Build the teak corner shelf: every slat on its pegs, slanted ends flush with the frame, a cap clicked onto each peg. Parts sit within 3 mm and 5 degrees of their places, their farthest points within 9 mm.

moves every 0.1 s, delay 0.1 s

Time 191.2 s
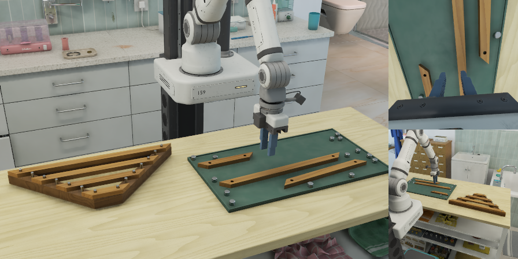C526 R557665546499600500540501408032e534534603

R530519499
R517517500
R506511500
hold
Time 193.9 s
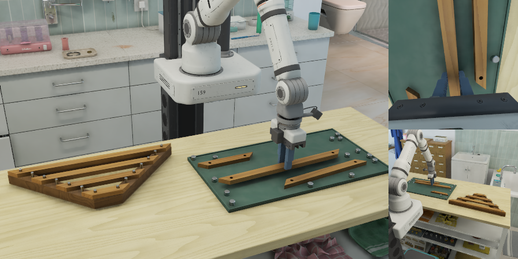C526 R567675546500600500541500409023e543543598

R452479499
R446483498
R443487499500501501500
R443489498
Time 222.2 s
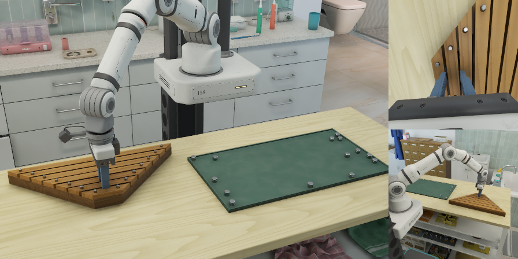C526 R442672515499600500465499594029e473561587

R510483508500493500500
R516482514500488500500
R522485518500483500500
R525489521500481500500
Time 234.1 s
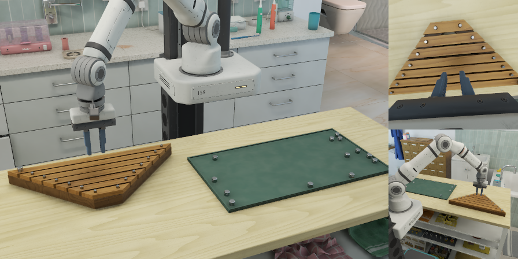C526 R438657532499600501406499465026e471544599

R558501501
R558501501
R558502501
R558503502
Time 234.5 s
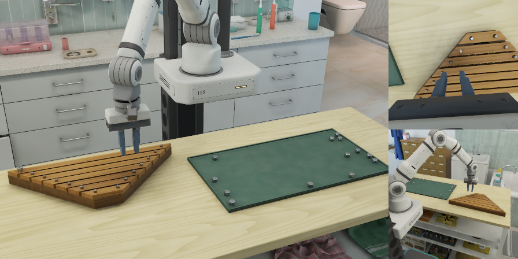C526 R461658532499600501406499465026e483538599

R558505501
R557506501
R557507501
R557508501
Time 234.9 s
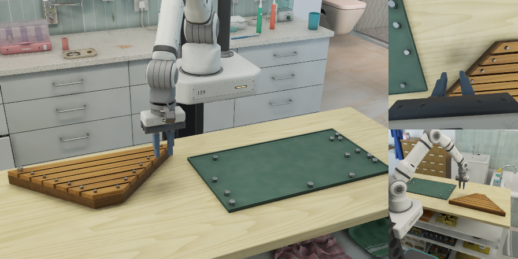C526 R484660533499600501406499465026e495535598

R557511501
R555515501
R549518501
R542521501
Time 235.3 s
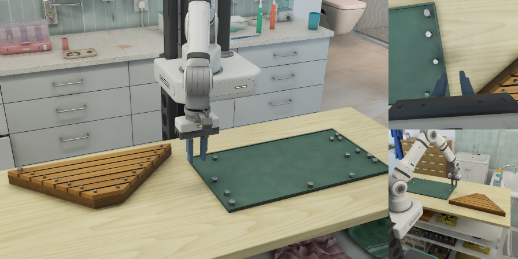C526 R506665533499600501406499465026e506536596

R528521501
R515518500
R505511500
hold
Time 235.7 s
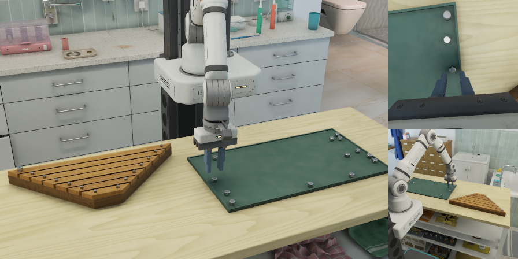C526 R516672533499600501406499465026e513541592

hold
hold
R499506500
R499512500
R499516500
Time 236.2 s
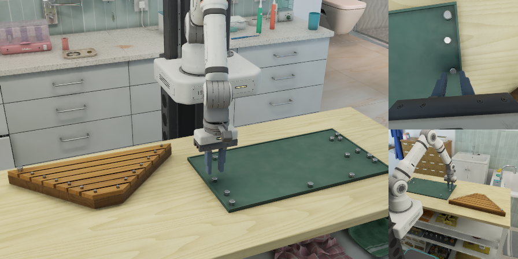C526 R516673533499600500406499465026e513542592

R500514500
R500510500
R500507500
hold
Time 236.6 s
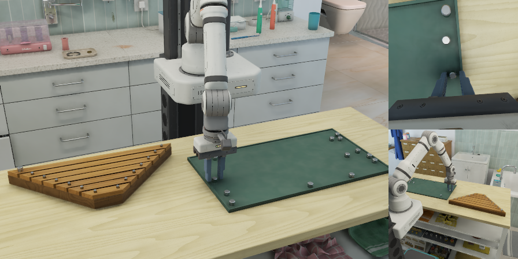C526 R516679533499600501406499465026e513545589

hold
hold
R500500500499500500474
hold
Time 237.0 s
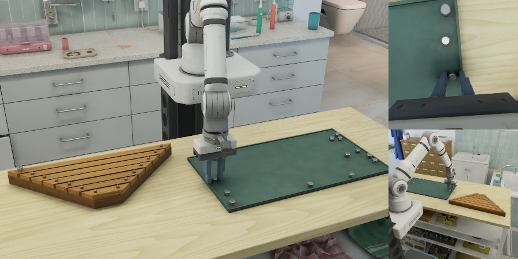C526 R516680533499600500406499465026e513546588

R500500501500500500500
hold
hold
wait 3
R499490500
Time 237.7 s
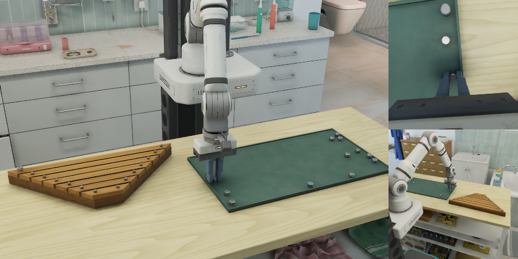C526 R516680533499600500406499465014e513546589

R495481500
R482473499
R468474499
R455477498
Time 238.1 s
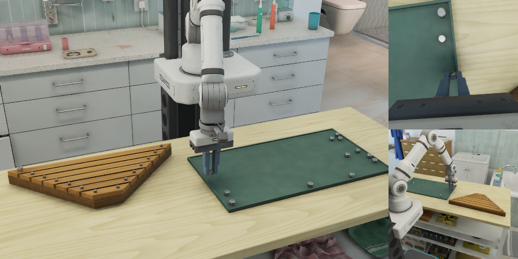C526 R512672533499600500406499465014e512542591

R447482498
R443486497
R442489497
R443491497
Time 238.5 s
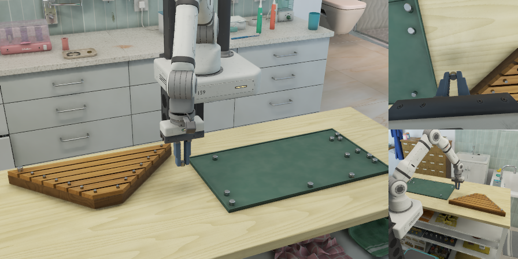C526 R491666532500600500406500465014e501538595

R443492497
R442493497
R442494497
R442496497
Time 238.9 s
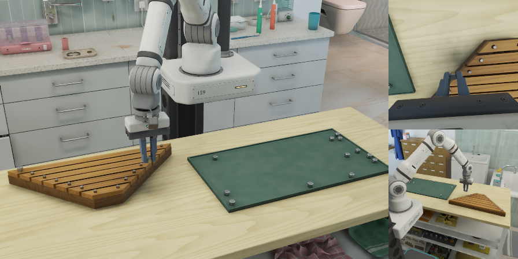C526 R468663531500600500406500465014e489539596

R442496497
R442497497
R442497497
R442497497
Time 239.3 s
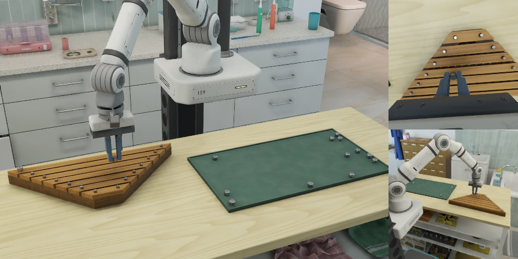C526 R445661530500600501406500465014e477544597

R442498497
R442499497
R442500497
R442500497
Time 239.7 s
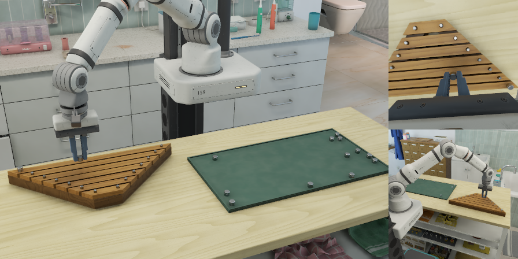C526 R421661529500600501406500465014e465552597

R443501497
R446502497
R452503498
R464504498
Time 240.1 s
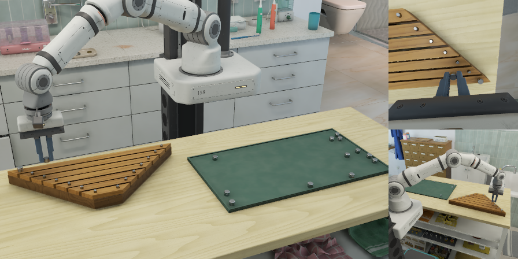C526 R399661528500600501406500465014e453565596

R476504498
R488503499
hold
hold
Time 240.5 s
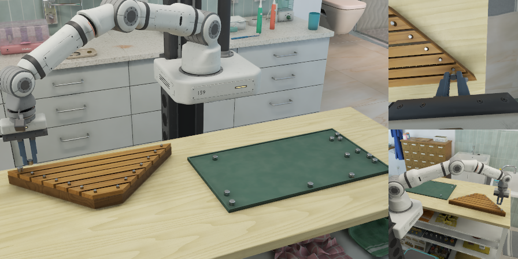C526 R390663527499600501406500465014e448576596

hold
hold
R501507499
R501513499501500500500
R501516499
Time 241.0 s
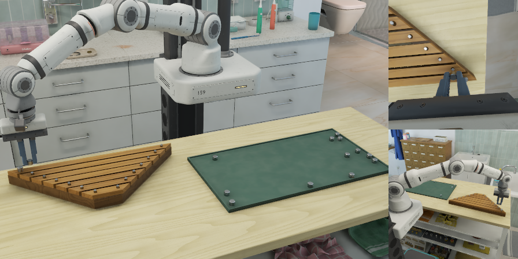C526 R390663527499600501406499465014e448576596

R500513500
R500509501
R500505500
hold
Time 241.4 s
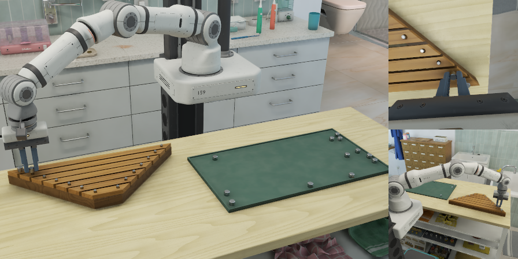C526 R391669527499600502406500465014e447580595

R500501499
R500501500
R500501501
hold
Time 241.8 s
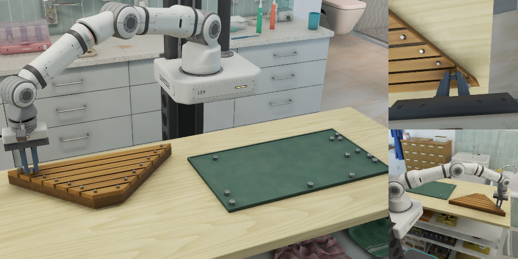C526 R391669527499600502406500465014e447581595

R499502500
R499503500
R500503500
hold
